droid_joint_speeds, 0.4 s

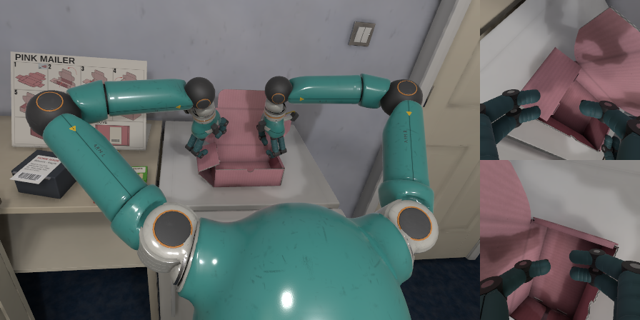R joints 153 53 -99 103 -76 82 57, 527 -61 101, 29 -10 -95, -90 -36 -24, 22, tips 0 -20 130, 12 19 130, -12 19 130. L joints 146 80 -86 125 -85 73 29, 504 125 129, 46 -19 -87, 53 -73 44, 46, tips 0 32 129, 12 -31 131, -12 -31 131. Torso joints 321. Base. Camera -311 214 627, 81 -18 -55, -15 -98 11

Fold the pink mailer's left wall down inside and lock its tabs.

[-0.04, -0.12, -0.02, -0.33, 0.31, 0.04, 0.71, 0.83, 0.000, 0.000, 0.000, 0.000, 0.000, 0.000, 0.000, 0.000, 0.000, -0.50, 0.58, 0.12, -0.19, 0.68, -0.71, -2.25, 0.64, 0.000, 0.000, 0.000, 0.000, 0.000, 0.000, 0.000, 0.000, 0.000, 0.000, 0.000, 0.000, 0.000]
